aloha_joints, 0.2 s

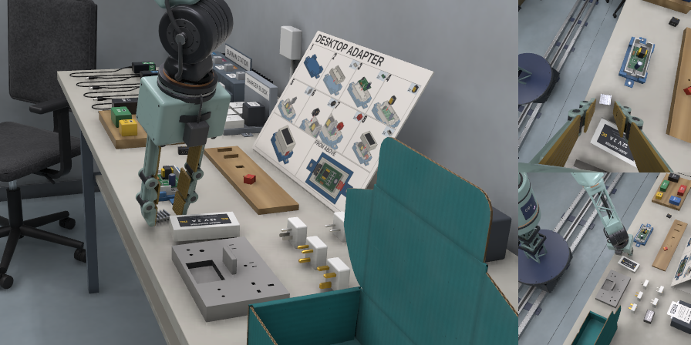R joints 9 56 105 34 31 -142, 762 -13 34, -6 30 -95, 98 21 0, 46. Torso joints 228. Camera 493 -1105 525, 35 87 -35, 93 -36 4
[0.152, 0.974, 1.826, 0.602, 0.537, -2.483, 0.26, 0.228]

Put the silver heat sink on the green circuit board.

[0.152, 0.981, 1.825, 0.607, 0.532, -2.488, 0.26, 0.228]
